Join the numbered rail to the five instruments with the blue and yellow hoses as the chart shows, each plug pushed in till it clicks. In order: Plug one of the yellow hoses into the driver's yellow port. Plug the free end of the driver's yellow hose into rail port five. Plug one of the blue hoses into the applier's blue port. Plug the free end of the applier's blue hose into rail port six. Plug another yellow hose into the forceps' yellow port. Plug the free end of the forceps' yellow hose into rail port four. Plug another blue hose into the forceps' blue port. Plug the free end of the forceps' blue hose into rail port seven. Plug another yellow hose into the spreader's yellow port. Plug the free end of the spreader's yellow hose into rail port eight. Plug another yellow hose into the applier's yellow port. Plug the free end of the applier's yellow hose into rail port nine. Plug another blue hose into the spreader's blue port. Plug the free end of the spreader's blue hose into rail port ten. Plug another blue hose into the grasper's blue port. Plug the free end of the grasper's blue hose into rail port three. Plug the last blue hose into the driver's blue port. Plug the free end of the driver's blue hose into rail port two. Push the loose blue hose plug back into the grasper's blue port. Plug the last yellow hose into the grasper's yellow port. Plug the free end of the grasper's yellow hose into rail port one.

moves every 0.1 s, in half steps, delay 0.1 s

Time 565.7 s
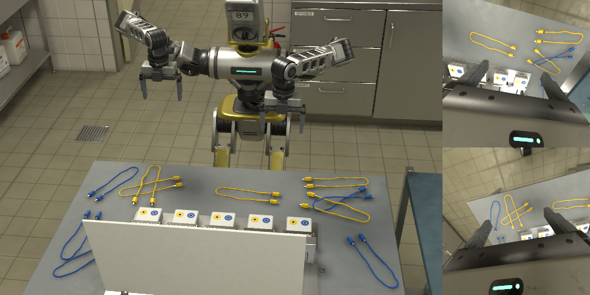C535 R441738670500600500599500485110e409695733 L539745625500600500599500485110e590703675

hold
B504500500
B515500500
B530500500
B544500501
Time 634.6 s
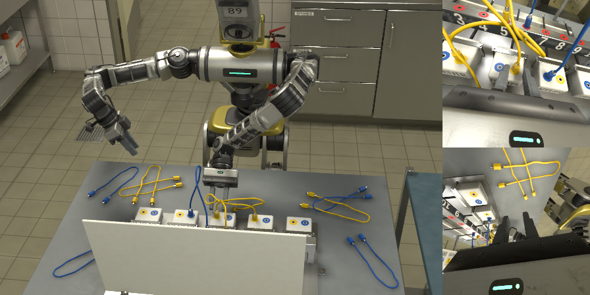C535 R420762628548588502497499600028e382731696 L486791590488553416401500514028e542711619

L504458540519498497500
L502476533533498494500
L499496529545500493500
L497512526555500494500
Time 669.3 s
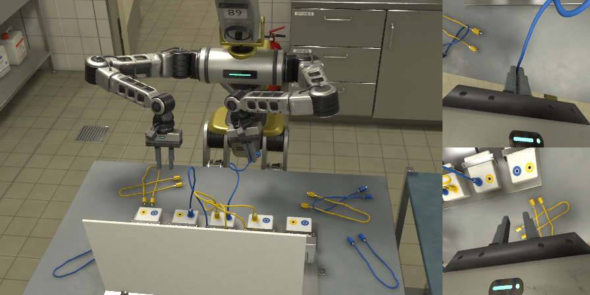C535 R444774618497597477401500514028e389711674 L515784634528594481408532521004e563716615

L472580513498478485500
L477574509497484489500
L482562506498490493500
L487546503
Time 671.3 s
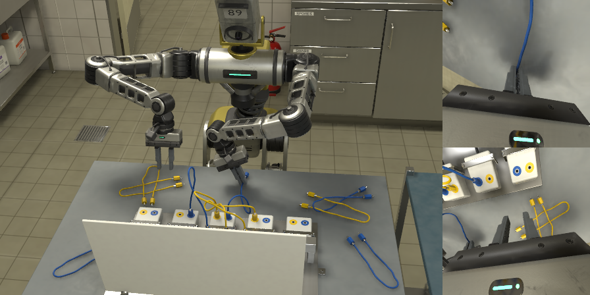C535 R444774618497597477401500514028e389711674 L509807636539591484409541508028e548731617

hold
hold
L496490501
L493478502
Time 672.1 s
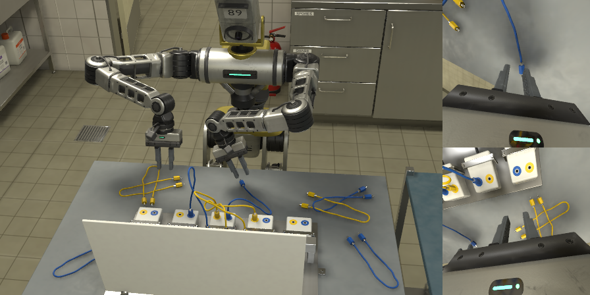C535 R444774618497597477401500514028e389711674 L509794636534593486406535501028e554724615

L568448468500458531500
L585458460501450535500
L590462457505448538500
L592462458507446537500
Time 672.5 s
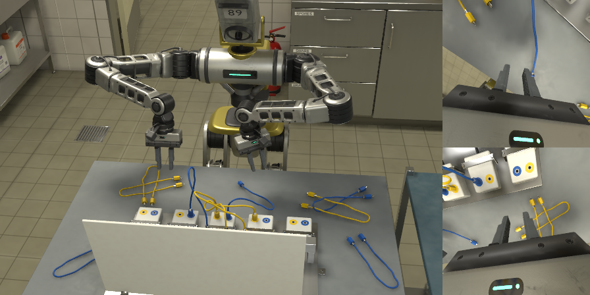C535 R444774618497597477401500514028e389711674 L526784628511599496406509467028e591720619

L594462456512444534500
L594462456516446533500
L592460456519446532500
L592458456521446530500
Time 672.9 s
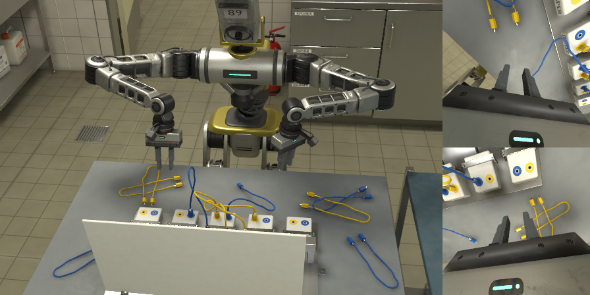C535 R444774618497597477401500514028e389711674 L544776619488599505424494435028e617721635

L594458456525448529500
L592460458528452528500
L585462460523460522500
L575466464519470515500
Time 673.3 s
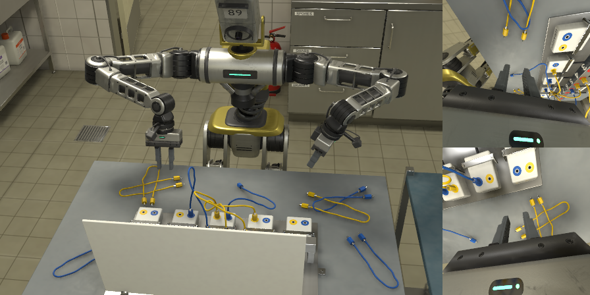C535 R444774618497597477401500514028e389711674 L567766609460591514459496409028e633722658

L555476473512482509500
L533486484505492503500
L517494492
L505498497
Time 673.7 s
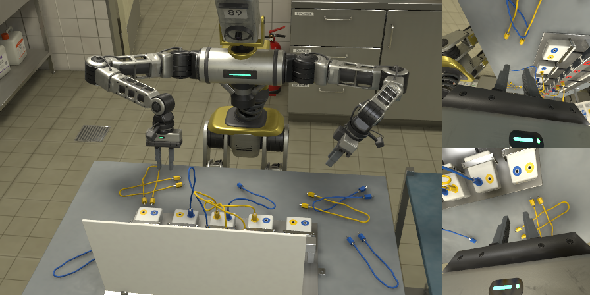C535 R444774618497597477401500514028e389711674 L575762605455588516467500406028e634722659

hold
hold
R514504502502496501500
R530510506506492502500
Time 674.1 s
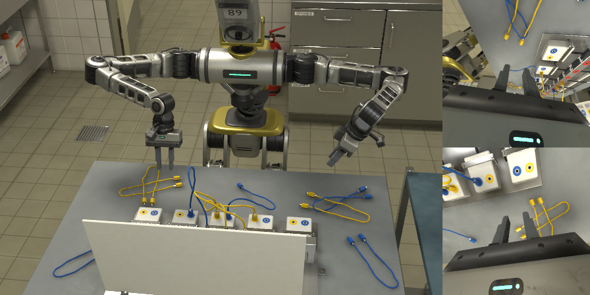C535 R445774618497597478401500513028e389711673 L575762605455588516467500406028e633722659

R555518512512486503500
R577524516517480505500
R596528521521476506500
R608532524524474504500e584496408
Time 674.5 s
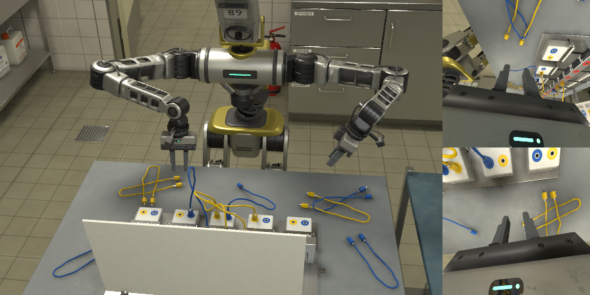C535 R458778621496599487400496501028e396710663 L575762605455588516467500406028e633722659

R611534525524472502500
R611534525524470502500
R611534525524470502500
R609532524523472500500
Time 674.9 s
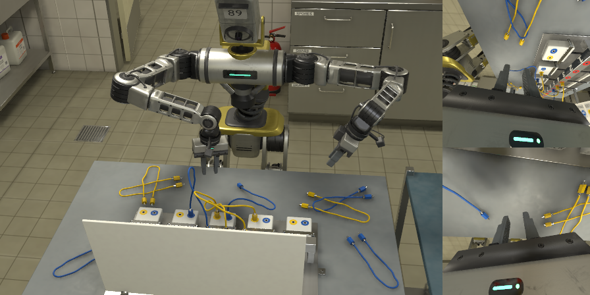C535 R486787627494600508403496475028e422714640 L575762605455588516467500406028e633722659

R600530522519478499500
R584530518515484498500
R561528514511488499500
R537526510
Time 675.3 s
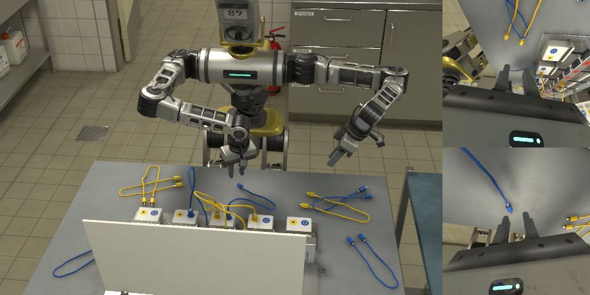C535 R505793631492598519408500462028e440721633 L575762605455588516467500406028e633722659

R515522506
R503518503
R500514500
R498508499
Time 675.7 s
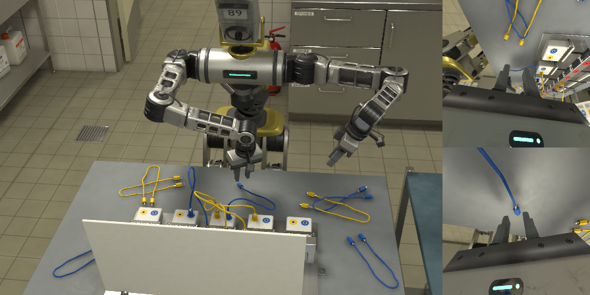C535 R507798632492598519408500461028e443724632 L575762605455588516467500406028e633722659

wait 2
R500500500
hold
R500502500
R499508502500498500500
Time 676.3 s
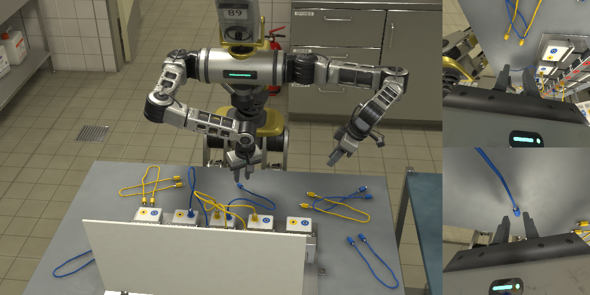C535 R507798632492598519408500462028e442724632 L575762605455588516467500406028e633722659

R499516504498498499500
R498528506498498499500
R498536506496498499500
R498536506
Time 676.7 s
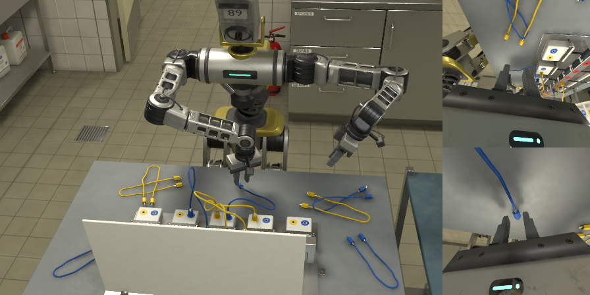C535 R506804633492598517408500460028e443727632 L575762605455588516467500406028e633722659

R497530505
R499522502
R499514502500500500472
hold
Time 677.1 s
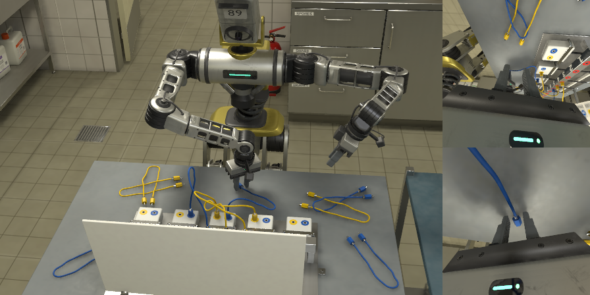C535 R506809634493598517408500460016e443730633 L575762605455588516467500406028e633722659

R500502500
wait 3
R500496500
R498486499
R494466500497498495500
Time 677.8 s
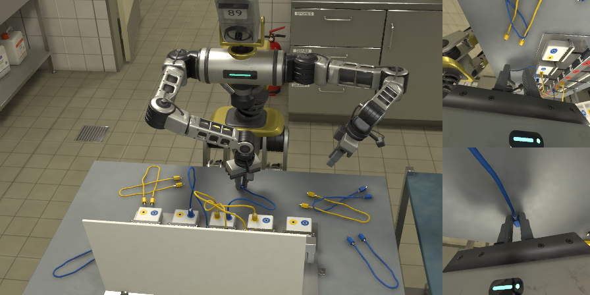C535 R506808634493598517408500460015e443729633 L575762605455588516467500406028e633722659

R490448499494494490500
R478430496492490483500
R467422491490486477500
R451426481487482470500
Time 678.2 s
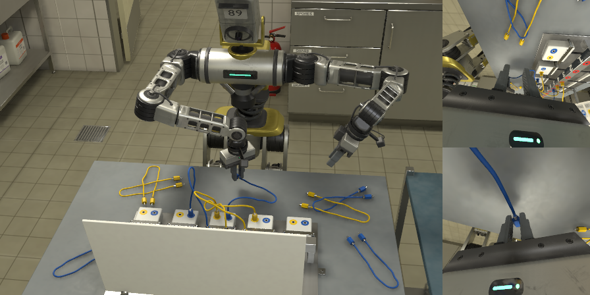C535 R501793633504599510412508453015e429721636 L575762605455588516467500406028e633722659

R435436471484480467500e381476562
R422450457480480466500e378488580
R415464447477480467500 Le498496499
R413472438477482469500
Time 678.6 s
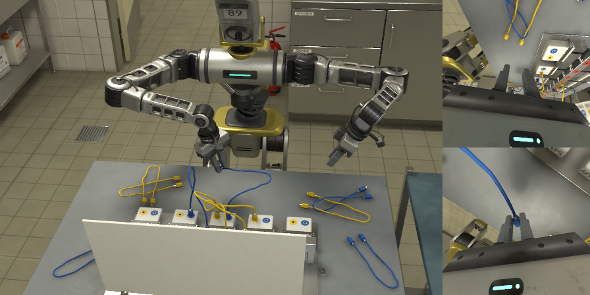C535 R487783626526597499423520440015e409718648 L575762605455588516467500406028e633722659

R417476431477482469500
R429482422475482471500
R438486412472482472500
R446490404470484472500
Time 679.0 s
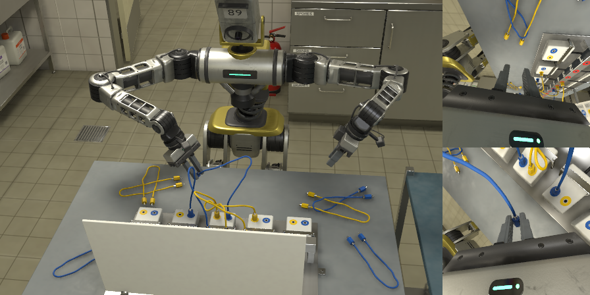C535 R469777607551585486439524424015e391725667 L575762605455588516467500406028e633722659

R456494398470484474500
R472496394469486476500
R488494394467488475500
R505494392465488475500
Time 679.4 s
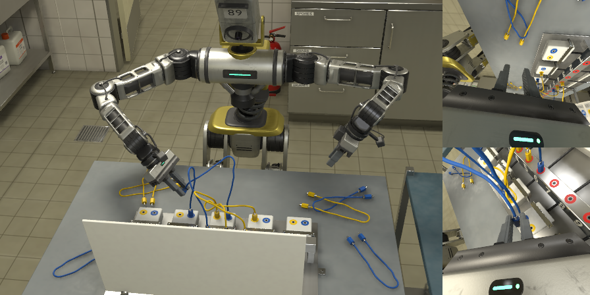C535 R462776584569568474452516414015e394733664 L575762605455588516467500406028e633722659

R518494391467490477500
R526500401470492480500
R525506418473492483500
R520516445483494487500
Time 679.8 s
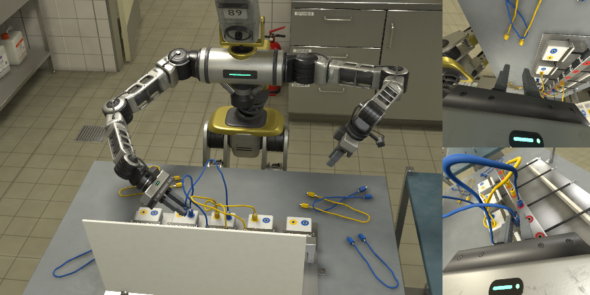C535 R465776562581549466460503408015e408743652 L575762605455588516467500406028e633722659

R514520469489498493500
R508520486495500497500
R503516497
R502514501
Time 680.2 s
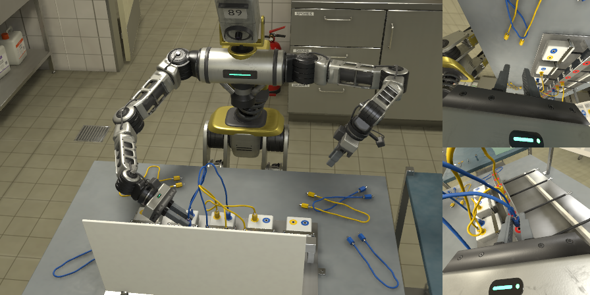C535 R467780558583544465461500408015e414747649 L575762605455588516467500406028e633722659

R502508501
hold
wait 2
R500500500
R500504500501500502500
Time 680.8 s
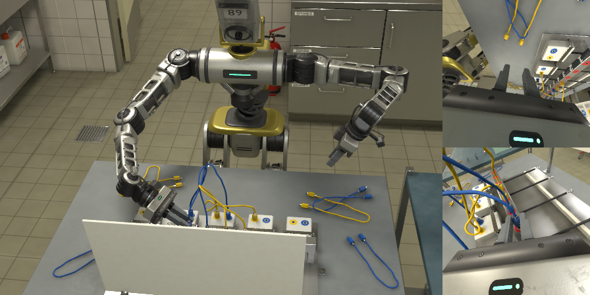C535 R467781558583544465461500408015e414747649 L575762605455588516467500406028e633722659

R500508500503500505500
R502510501
R502512501
R500512500
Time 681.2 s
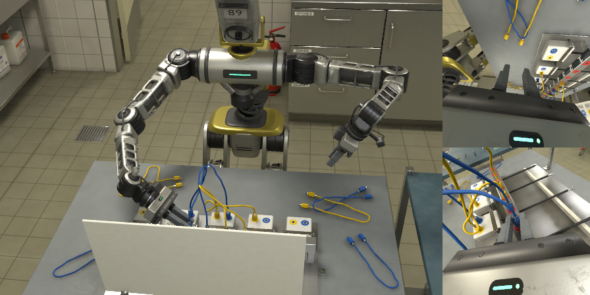C535 R467783558582546465461500408015e415748648 L575762605455588516467500406028e633722659

R498514501
R498516501
R498520501
R497524503
